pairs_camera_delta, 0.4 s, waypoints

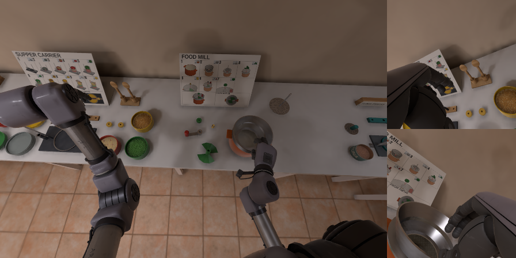R 278 80 688, 13 -11 99, 31 -94 -14, 26, tips 15 26 124, 22 67 126, 5 67 126, -11 40 65, -27 38 58. L -374 -61 539, 0 40 92, 35 86 -38, 96, tips 15 12 123, 26 -105 124, 5 -106 125, -16 -106 122, -40 -102 103. Base. Camera 830, 0 -40 -92

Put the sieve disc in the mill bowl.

R: position x=+65 y=-70 z=+24 rotation rx=+0.7 ry=-2.6 rz=+18.4 grip=+1 thumb thumb_x=+0 thumb_y=+0 thumb_z=+0 index index_x=+0 index_y=+0 index_z=+0 middle middle_x=+0 middle_y=+0 middle_z=+0 ring ring_x=+0 ring_y=+0 ring_z=+0 little little_x=+0 little_y=+0 little_z=+1 | L: position x=+0 y=+0 z=+0 | base forward=+0 left=+0 turn_left=+0.0
